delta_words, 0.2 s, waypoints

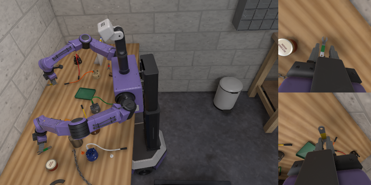R -711 1006 1061, -18 98 14, -70 -22 68, 14. L -701 1123 597, -36 91 -22, -52 0 85, 36. Base. Camera 1186, -4 74 68, 100 6 0

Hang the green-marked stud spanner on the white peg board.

R right 0 tipaway 0 close 5 L left 4 down 24 near 5 tipaway 0 B500500500
